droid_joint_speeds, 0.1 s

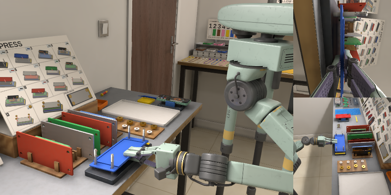R joints -99 62 101 132 60 33 -33, 644 -64 883, 48 -87 -12, 6 -10 99, 6. Torso joints 616. Base. Camera 1034 572 1306, -54 -78 -31, -83 56 3

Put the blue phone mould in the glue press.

[0.01, 0.00, 0.00, -0.01, 0.00, 0.00, 0.00, 0.83, 0.000, 0.000, 0.000, 0.00]
